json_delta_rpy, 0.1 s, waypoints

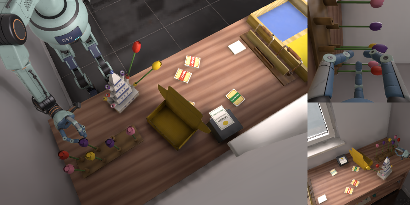R 654 -160 147, 95 31 0, 15 -48 87, 28, tips 0 -22 146, 19 11 147, -18 10 146. Base. Camera 984 46 1007, -32 16 -93, 52 86 -3

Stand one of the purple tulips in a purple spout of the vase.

{"arm": {"position": {"x": 13.0, "y": 3.9, "z": 0.1}, "rotation": {"roll": -0.1, "pitch": 0.2, "yaw": -0.4}, "grip": 0.19, "thumb": {"thumb_x": 0.0, "thumb_y": -0.2, "thumb_z": 0.0}, "index": {"index_x": -0.3, "index_y": -0.1, "index_z": -0.1}, "middle": {"middle_x": 0.7, "middle_y": -0.3, "middle_z": -0.7}}, "base": {"forward": 0.7, "left": 0.3, "turn_left": 0.0}}
